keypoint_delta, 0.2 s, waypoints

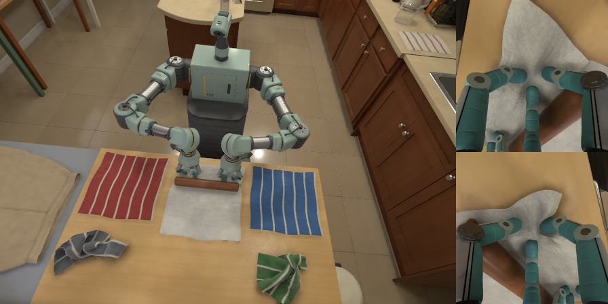R -102 976 575, 0 100 -1, 90 1 43, 26, tips 0 -23 144, 17 10 144, -18 10 144. L 75 976 558, 0 100 0, 82 0 -57, 21, tips 0 22 143, 14 -8 142, -14 -8 141. Base. Camera 1848, 6 82 58, 100 -7 0

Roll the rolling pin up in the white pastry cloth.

R500504500493500499509499508t500496502i506503502m495503502 L500500499529500480472500521t500511504i517490506m483490506 B500500500
